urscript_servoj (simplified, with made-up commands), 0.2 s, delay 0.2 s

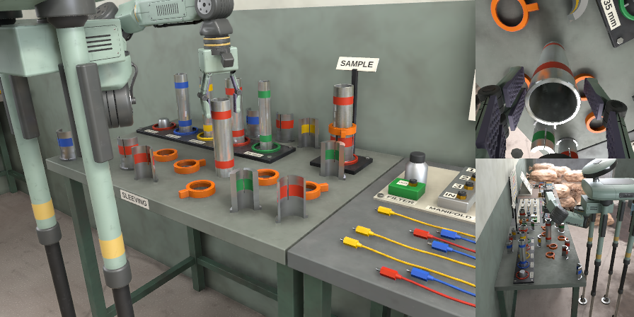R joints -56 112 60 136 54 93 33, 485 -104 166, 0 0 -100, 86 -50 0, 67. Torso joints 614. Base. Camera -286 -824 412, 71 62 -34, 64 -76 -5
servoj([-0.9713, 1.9576, 1.0534, 2.3665, 0.9415, 1.6226, 0.5830])
rq_move(113)
set_torso([0.614])
set_base([0.000, 0.000, 0.0000])

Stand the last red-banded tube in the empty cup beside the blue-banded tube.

servoj([-0.9711, 1.9537, 1.0637, 2.3745, 0.9523, 1.6155, 0.5811])
rq_move(183)
